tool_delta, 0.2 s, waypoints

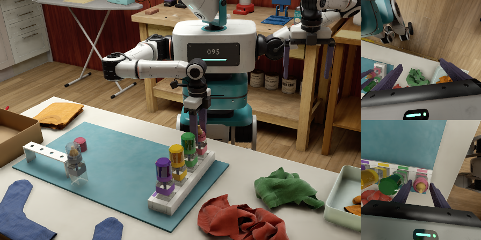R 30 781 1314, 0 100 0, 46 0 89, 61. L 416 586 1372, 0 100 0, 99 0 -12, 128. Base. Camera 916, -2 48 88, 100 5 0

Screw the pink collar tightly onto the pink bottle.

R500500500500500500485 L500500500 B500500500
